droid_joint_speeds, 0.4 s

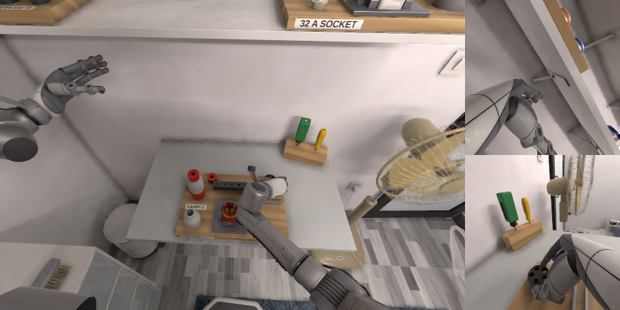R joints 17 2 -44 69 -41 -77 149, 637 -97 64, 64 14 -76, 21 -98 0, 27, tips 13 19 134, 16 78 135, 7 47 74, -11 44 65. L joints -57 128 16 121 104 60 86, 584 397 540, 43 -90 10, -90 -43 -3, 104, tips 9 10 133, 25 -112 135, 7 -113 135, -11 -113 131. Torso joints 919. Camera 132 12 818, 64 7 -77, 11 -99 0

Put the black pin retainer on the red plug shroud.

[-0.15, 0.45, -0.17, 0.82, 0.38, 0.39, -0.78, 0.88, 0.000, 0.000, 0.000, 0.000, 0.000, 0.000, 0.000, 0.000, -0.010, 0.000, 0.004, -0.010, 0.00, 0.00, 0.00, -0.01, 0.00, 0.00, 0.01, 0.00, 0.000, 0.000, 0.000, 0.000, 0.000, 0.000, 0.000, 0.000, 0.000, 0.000, 0.000, 0.000, -0.001]
